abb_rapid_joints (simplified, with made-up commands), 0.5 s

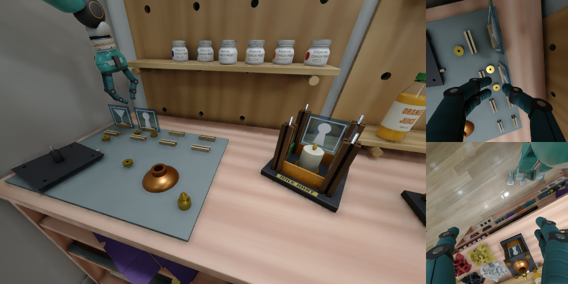R joints 112 108 -75 133 121 -97 -39, 269 -327 386, 0 0 -100, 0 100 0, 126, tips 0 -75 146, 12 74 147, -12 74 147. L joints 52 106 -76 79 -63 54 -9, 350 670 158, 15 3 -99, 97 18 15, 17, tips 0 17 146, 12 -17 147, -12 -17 147. Torso joints 481. Base. Head 45 32. Camera 171 63 317, 60 60 -53, 71 -71 0
T_ROB_R: MoveAbsJ [111.8,108.2,-75.1,133.0,121.5,-97.5,-39.2], v10, fine, tool0;
T_ROB_R: g_MoveTo 126.1;
T_ROB_R: Set_thumb [0.0,-74.9,145.6];
T_ROB_R: Set_index [11.5,73.6,146.7];
T_ROB_R: Set_middle [-11.5,73.6,146.7];
T_ROB_L: MoveAbsJ [52.3,106.2,-76.2,79.1,-63.3,53.6,-9.0], v10, fine, tool0;
T_ROB_L: g_MoveTo 17.0;
T_ROB_L: Set_thumb [0.0,17.3,145.8];
T_ROB_L: Set_index [11.5,-16.9,147.1];
T_ROB_L: Set_middle [-11.5,-16.7,146.8];
Set_torso [480.5];
Set_base [0.0,0.0,0.0];
Set_head [45.0,32.0];

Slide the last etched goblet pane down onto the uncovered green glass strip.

T_ROB_R: MoveAbsJ [112.0,108.2,-75.3,133.0,121.4,-97.5,-39.2], v10, fine, tool0;
T_ROB_L: MoveAbsJ [53.6,99.3,-84.8,56.4,-52.1,53.1,-11.6], v200, fine, tool0;
T_ROB_L: Set_thumb [0.0,18.1,145.8];
T_ROB_L: Set_index [11.5,-16.8,147.2];
T_ROB_L: Set_middle [-11.5,-17.0,146.8];
Set_head [44.8,32.0];
